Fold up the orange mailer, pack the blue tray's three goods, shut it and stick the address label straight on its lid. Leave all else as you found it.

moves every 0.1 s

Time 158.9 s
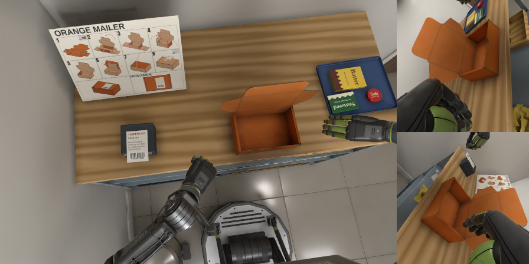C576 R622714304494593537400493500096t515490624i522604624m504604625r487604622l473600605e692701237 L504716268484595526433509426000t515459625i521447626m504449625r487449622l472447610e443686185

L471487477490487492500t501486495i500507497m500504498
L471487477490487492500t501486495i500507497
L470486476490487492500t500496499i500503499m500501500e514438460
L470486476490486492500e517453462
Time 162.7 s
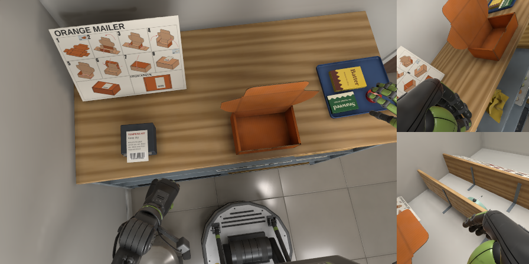C576 R628678315443552563449417523096t515490624i521604624m504604625r487604622l473600605e707678217 L484707250500600500462500407000t515457624i521447625m504450625r487449621l472447610e450649157

R539507522489524504500
R541514518487523501500
R542519513485523500500
R541524507483521499500e500479491
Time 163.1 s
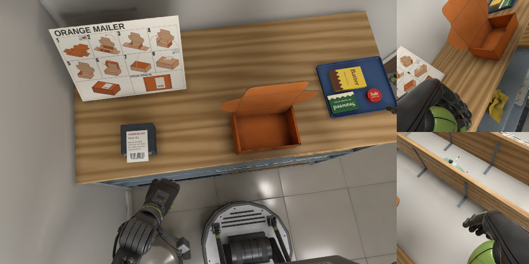C576 R647684324465564569466423554096t515490624i521604624m504604625r487604622l473600605e708670212 L484707250500600500462500407000t515457624i521447625m504450625r487449621l472447610e450649157

R538528500481519497500e500480490
R536530494479517496500e499482492
R532530488479515495500e499482491
R528529484480513495500e498482493
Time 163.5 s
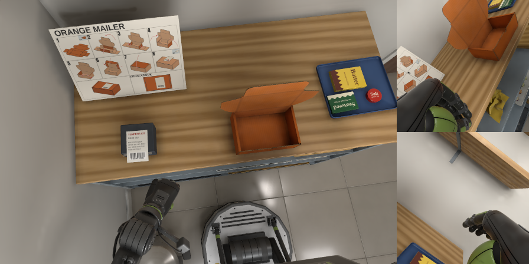C576 R665698321486584553480446582096t515490624i521604624m504604625r487604622l473600605e707661208 L484707250500600500462500407000t515457624i521447625m504450625r487449621l472447610e450649157

R524527480480510496500e497483495
R519524478480508497500e497484496
R516521476481507497500e497486496
R512518476483505498500e497488496
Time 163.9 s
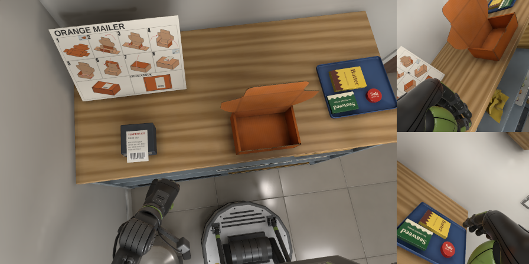C576 R675710311497596527490473596096t515490624i521604624m504604625r487604622l473600605e706654205 L484707250500600500462500407000t515457624i521447625m504450625r487449621l472447610e450649157

R509515478485503498500e497489498
R507511480487502499500e498491497 Lt500497499
R505508482489502499500
R503506486491502499500
